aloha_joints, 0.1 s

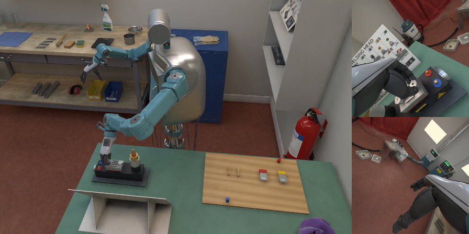R joints 29 47 -16 118 40 -90 30, 471 -315 249, 0 0 -100, 100 0 0, 96, tips 15 -12 123, 21 106 124, 4 106 125. L joints 79 45 -107 107 45 -95 137, 438 303 120, 0 0 -100, -41 -91 0, 15, tips 15 -32 124, 23 -62 125, 6 -62 125. Torso joints 450. Base. Camera 338 1417 1283, -19 -75 -64, -97 25 -1
[1.373, 0.793, -1.868, 1.872, 0.794, -1.652, 2.390, 0.16, 0.015, -0.032, 0.124, 0.023, -0.062, 0.125, 0.006, -0.062, 0.125, 0.503, 0.818, -0.272, 2.064, 0.698, -1.563, 0.532, 1.00, 0.015, -0.012, 0.123, 0.021, 0.106, 0.124, 0.004, 0.106, 0.125, 0.450, 0.000, 0.000, 0.000]

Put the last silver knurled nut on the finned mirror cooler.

[1.430, 0.920, -1.977, 2.006, 0.597, -1.412, 2.092, 0.00, 0.016, -0.045, 0.120, 0.022, -0.055, 0.123, 0.006, -0.056, 0.123, 0.505, 0.818, -0.273, 2.062, 0.698, -1.564, 0.531, 1.00, 0.015, -0.012, 0.123, 0.021, 0.106, 0.124, 0.004, 0.106, 0.125, 0.450, 0.000, 0.000, 0.000]
